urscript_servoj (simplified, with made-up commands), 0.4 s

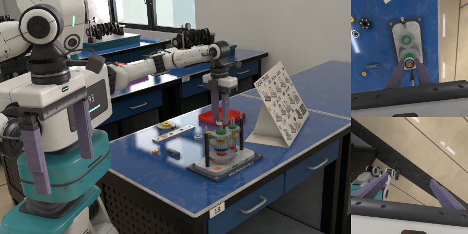R joints -3 122 33 101 -52 108 -153, 333 -384 397, 0 0 -100, 0 -100 0, 128. L joints 77 78 -63 102 -90 105 85, 407 444 188, 0 0 -100, 88 -47 0, 34. Torso joints 356. Base. Camera 769 -944 731, -34 88 -34, 94 34 -6
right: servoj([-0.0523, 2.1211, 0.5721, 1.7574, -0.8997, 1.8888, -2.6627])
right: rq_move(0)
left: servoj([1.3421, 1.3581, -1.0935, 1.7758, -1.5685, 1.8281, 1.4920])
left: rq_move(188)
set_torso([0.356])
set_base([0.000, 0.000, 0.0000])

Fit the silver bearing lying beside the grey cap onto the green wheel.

left: servoj([1.2890, 1.3731, -1.1164, 1.7899, -1.5870, 1.7543, 1.4880])
left: rq_move(211)
